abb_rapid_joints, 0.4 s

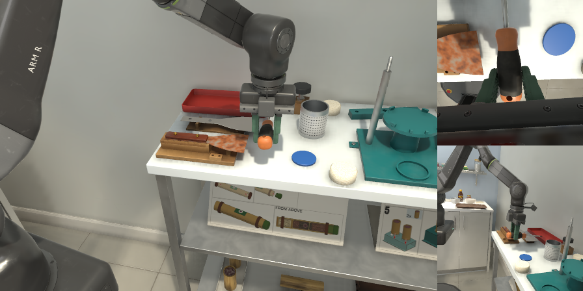R joints 24 47 77 0 57 -37, 538 -286 77, 0 0 -100, 22 -98 0, 32. Torso joints 489. Base. Camera -61 -446 492, 74 34 -58, 39 -92 -5
MoveAbsJ [24.1,46.6,76.7,0.0,56.7,-36.8], vmax, fine, tool0;
g_MoveTo 32.5;
Set_torso [488.8];
Set_base [0.0,0.0,0.0];

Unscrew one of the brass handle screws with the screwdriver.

MoveAbsJ [20.6,36.5,88.1,-0.1,55.4,-31.5], vmax, fine, tool0;
g_MoveTo 0.0;
Set_base [-0.2,0.0,0.0];
